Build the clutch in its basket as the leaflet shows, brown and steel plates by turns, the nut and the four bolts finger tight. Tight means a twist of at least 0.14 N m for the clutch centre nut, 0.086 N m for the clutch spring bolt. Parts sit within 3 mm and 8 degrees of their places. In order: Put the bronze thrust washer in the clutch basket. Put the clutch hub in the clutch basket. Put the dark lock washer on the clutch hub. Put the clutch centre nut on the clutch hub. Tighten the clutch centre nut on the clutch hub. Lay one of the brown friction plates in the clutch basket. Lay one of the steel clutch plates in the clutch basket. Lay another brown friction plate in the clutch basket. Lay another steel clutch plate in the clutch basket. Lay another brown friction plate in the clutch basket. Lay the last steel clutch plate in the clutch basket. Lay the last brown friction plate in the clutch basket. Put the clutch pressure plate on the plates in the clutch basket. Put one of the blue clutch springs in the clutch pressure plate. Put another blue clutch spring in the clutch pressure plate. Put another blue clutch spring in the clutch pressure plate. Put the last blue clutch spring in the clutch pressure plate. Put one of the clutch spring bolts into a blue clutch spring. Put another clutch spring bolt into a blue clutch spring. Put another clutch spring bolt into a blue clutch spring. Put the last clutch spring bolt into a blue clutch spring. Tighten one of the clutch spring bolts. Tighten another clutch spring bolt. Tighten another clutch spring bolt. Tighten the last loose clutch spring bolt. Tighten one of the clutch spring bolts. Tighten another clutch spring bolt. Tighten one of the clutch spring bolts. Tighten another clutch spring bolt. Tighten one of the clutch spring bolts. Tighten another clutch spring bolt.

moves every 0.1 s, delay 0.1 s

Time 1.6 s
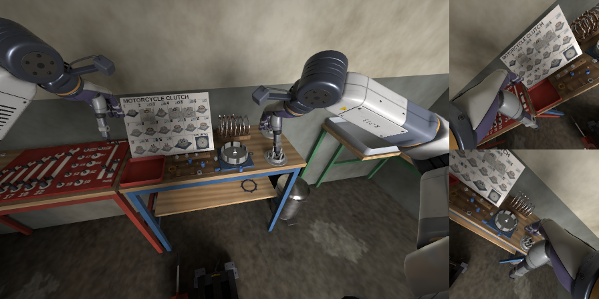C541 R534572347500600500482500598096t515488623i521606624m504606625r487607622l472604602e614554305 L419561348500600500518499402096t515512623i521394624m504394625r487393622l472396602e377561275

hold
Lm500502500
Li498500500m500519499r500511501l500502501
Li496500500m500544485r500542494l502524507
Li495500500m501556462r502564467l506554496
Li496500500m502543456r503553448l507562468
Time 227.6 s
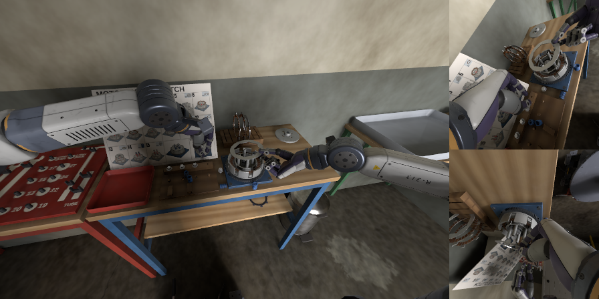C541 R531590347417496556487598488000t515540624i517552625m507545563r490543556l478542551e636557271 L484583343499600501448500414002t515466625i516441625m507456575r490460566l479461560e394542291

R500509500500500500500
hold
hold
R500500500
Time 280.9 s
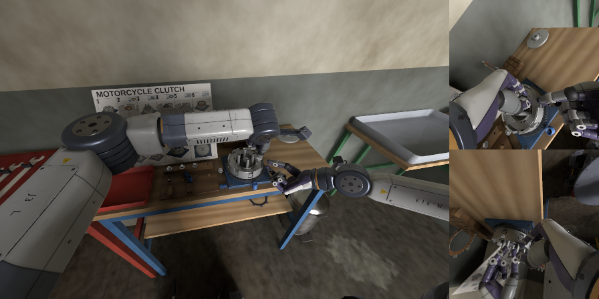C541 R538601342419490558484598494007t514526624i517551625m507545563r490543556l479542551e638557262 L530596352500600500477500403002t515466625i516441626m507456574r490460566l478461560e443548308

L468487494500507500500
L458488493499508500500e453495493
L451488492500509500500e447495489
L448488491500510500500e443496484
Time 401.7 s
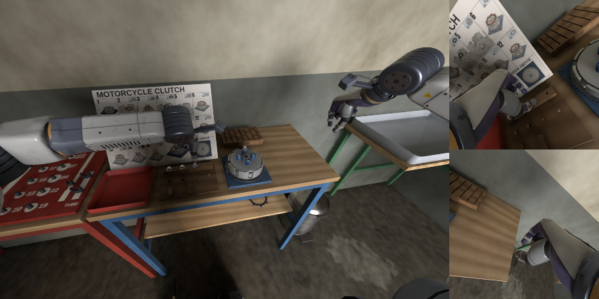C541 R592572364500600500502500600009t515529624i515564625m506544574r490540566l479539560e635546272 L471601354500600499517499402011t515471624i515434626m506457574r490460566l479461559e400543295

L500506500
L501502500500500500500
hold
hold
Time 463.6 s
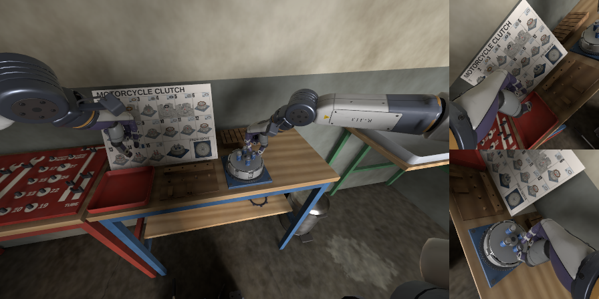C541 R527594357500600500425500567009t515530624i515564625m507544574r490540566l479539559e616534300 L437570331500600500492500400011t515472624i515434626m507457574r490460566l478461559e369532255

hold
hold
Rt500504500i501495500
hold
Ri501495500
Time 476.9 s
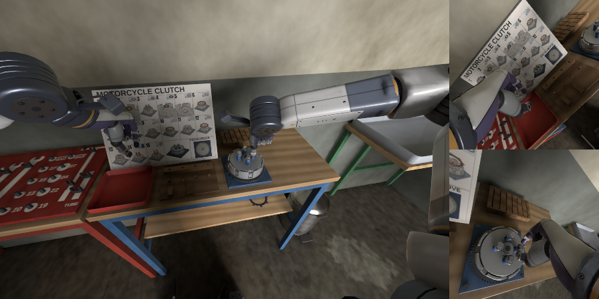C541 R527594356500600500528500596011t516528624i515565625m507544567r490541559l478541553e597522310 L437569331500600500492500400011t515472624i515434626m507457574r490460566l478461559e369532255

Rr500500504l501499504
Rm500501504r500500502
R500498500r500500502l500500502
R500494500m500500502r500500502
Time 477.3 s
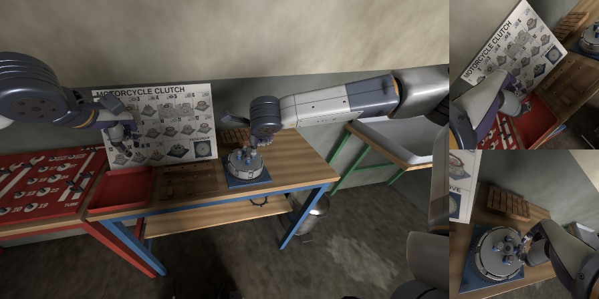C541 R527594356500600500528500596011t515528625i515565625m507543572r490540563l478540557e597522310 L437569331500600500492500400011t515472624i515434626m507457574r490460566l478461559e369532255

R500490500m500500502r500500502e501493496
R500489500r500500502e501491495
R497491500500496500500l501499501e502495496
R491495499500488500500
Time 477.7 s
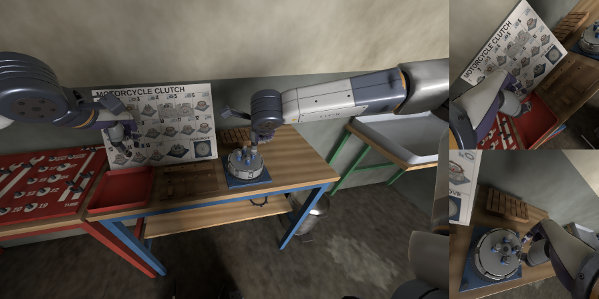C541 R527590356500600500527500596011t515528625i515565625m507543574r490540565l478540559e597520309 L437569331500600500492500400011t515472624i515434626m507457574r490460566l478461559e369532256

R483497498500479500500
R476498497500469500500
R473499497500466500500
R477502497500470500500
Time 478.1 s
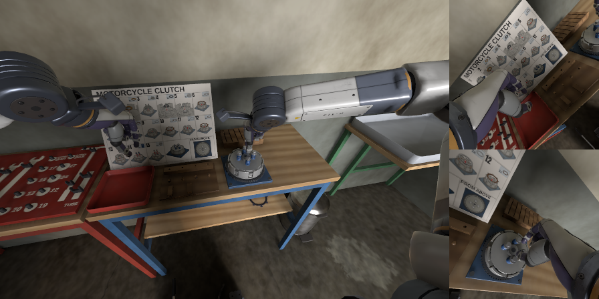C541 R517588355501600500487500599011t515528625i515565625m507543574r490540566l479539560e599522308 L437569331500600500492500400011t515472624i515434626m507457574r490460566l478461559e369532256

R484506498500479501500
R492509499500490501500
R497510500e499502502
R499508500500499500500
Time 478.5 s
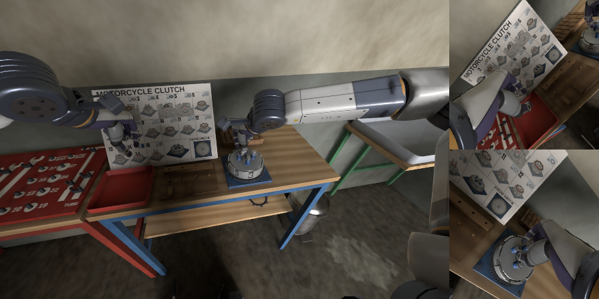C541 R513591355500600500468500595011t515528625i515565625m507543574r490540566l479539560e599524309 L437569331500600500492500400011t515472624i515434626m507457574r490460566l478461559e369532255

R500505500
hold
hold
hold
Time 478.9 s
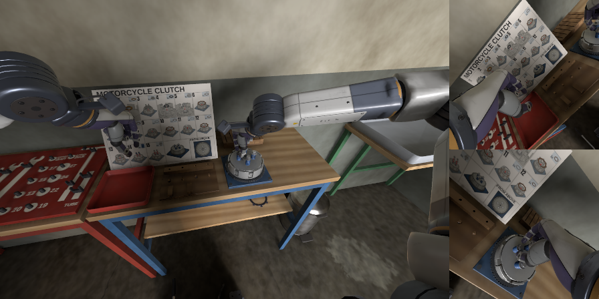C541 R513593355500600500467500595011t515528625i515565625m507543574r490540566l479539560e599524310 L437569331500600500492500400011t515472624i515434626m507457574r490460566l478461559e369532255

Rt500505500i501495500
hold
Rt500506500
Rt500505500i500495500
Rt499500500i500495500
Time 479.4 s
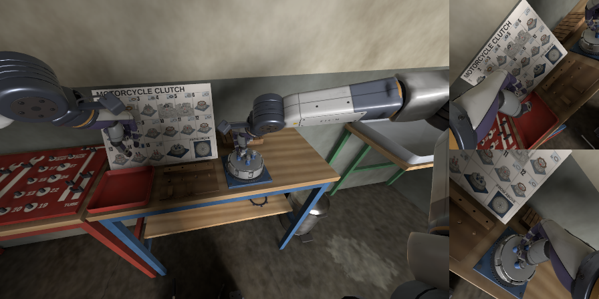C541 R513593355500600500468500595004t515533625i516561625m507543574r490540566l479539560e599524310 L437569331500600500492500400011t515472624i515434626m507457574r490460566l478461559e369532255

Ri500495500
Rt500505499i500497499
Rt501512497i501493497m500500498r500501498l500500498
Rt501513496i501492496m500500497r500500497
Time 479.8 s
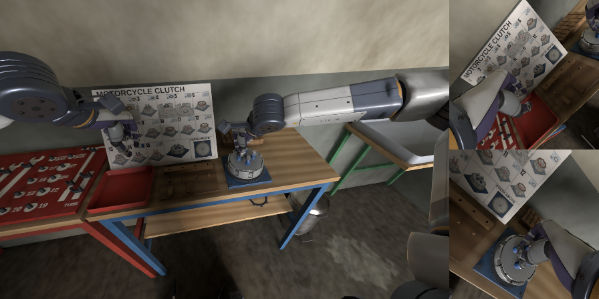C541 R513593355500600500468500595001t515534625i516558626m507543574r490540566l479539559e600524310 L437569331500600500492500400011t515472624i515434626m507457574r490460566l478461559e369532255

Rt502514496i502489497l501500497
Rt502514496i502488496m500500497r500500497
Ri502487496m500500497r500500497l501501497
Rt502516495i502486495m500500497
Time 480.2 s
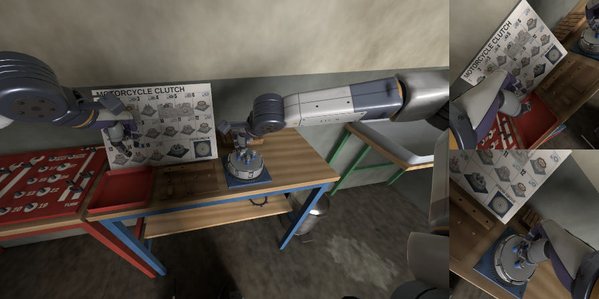C541 R513593355500600500468500595000t515535625i516557625m507544570r490540562l479539556e600524310 L437569331500600500492500400011t515472624i515434626m507457574r490460566l478461559e369532256

Rm500500497r500500497l500500498
R500500500500506500500m500500497l500500498
R501500500500518500500
R501501500500531500500m500500497r500501497l500501498
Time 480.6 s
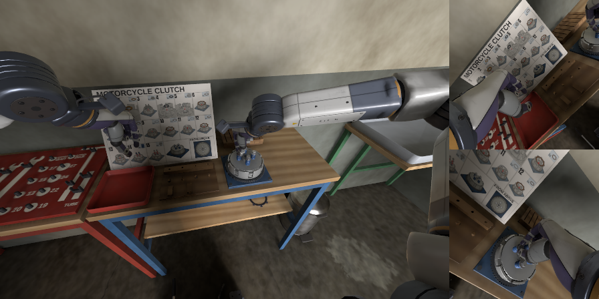C541 R513593355500600500474500596000t515536625i516557626m507544567r490540560l479540554e599524310 L437569331500600500492500400011t515472624i515434626m507457574r490460566l478461559e369532256

R500501500499544500500e462484514
R500501500499552500500
R500501500500555499500m500501498r500501499l500501499
R500501499500555499500
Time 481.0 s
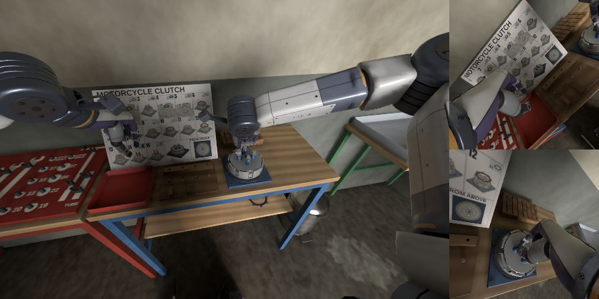C541 R513593355499600499537501593000t515536625i516557626m507544564r490541557l479540552e585519315 L437569331500600500492500400011t515472624i515434626m507457574r490460566l478461559e369532256

R500501499500556499500
R500501499499555500500r499501499l500501499e460504510
R500501499499555500500e461500506
R500501499499555500500e465500503
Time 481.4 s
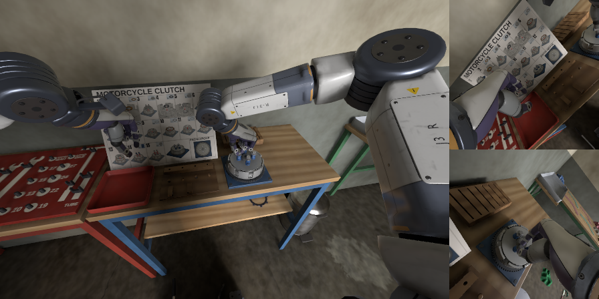C541 R513593354499600500593501538000t515536625i516557626m507545563r490542556l478542551e566519320 L437569331500600500492500400011t515472624i515434626m507457574r490460566l478461559e369532255

R500501499500556499500
R500501499500555500500
R500501499500554500500
R499501499499554500500e498513505
